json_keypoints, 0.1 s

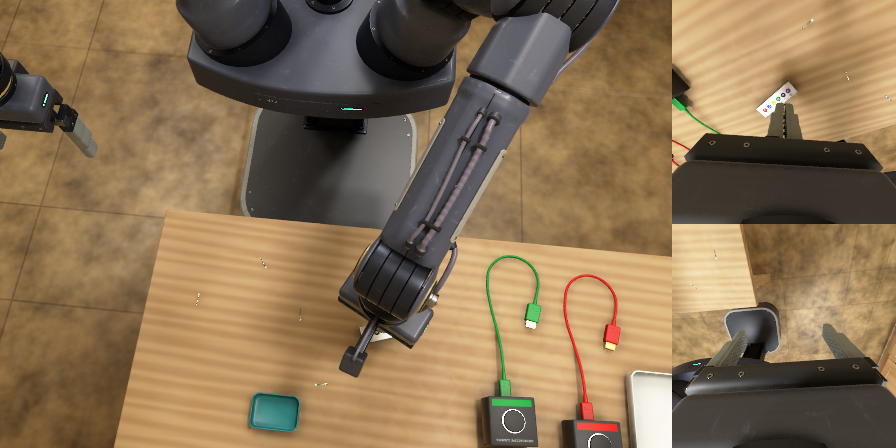R 398 -320 1034, 0 0 -100, 0 -100 0, 110. L 553 132 877, 2 0 -100, -48 -88 -1, 2. Camera 709 87 1672, -35 -4 -94, -10 99 0
{"right": {"points": [398.8, -320.1, 1153.7, 398.5, -255.0, 1033.8, 398.5, -385.0, 1033.6]}, "left": {"points": [550.9, 131.7, 997.3, 547.5, 122.3, 877.2, 557.9, 141.4, 877.4]}}

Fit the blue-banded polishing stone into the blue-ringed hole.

{"right": {"points": [398.7, -319.9, 1153.7, 398.5, -254.9, 1033.8, 398.5, -384.9, 1033.7]}, "left": {"points": [529.2, 147.5, 994.2, 544.5, 134.8, 875.4, 548.9, 154.2, 875.6]}}
